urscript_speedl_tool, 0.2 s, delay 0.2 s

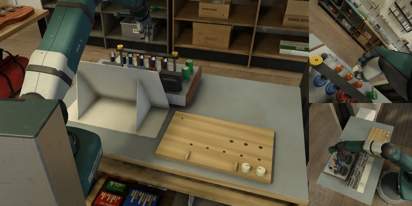R -58 543 1241, 2 100 6, 30 -6 95, 18, tips 16 31 124, 24 64 125, 6 63 125. Base. Camera 767, -2 59 81, 100 3 0

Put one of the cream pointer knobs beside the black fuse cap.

speedl(in_tool([0.116, 0.105, 0.172, -0.02, -0.01, -0.15]), a=5)
rq_move(247)
set_thumb([0.000, 0.000, 0.000])
set_index([0.000, 0.000, 0.000])
set_middle([0.000, 0.000, 0.000])
set_base([0.000, 0.000, 0.00])
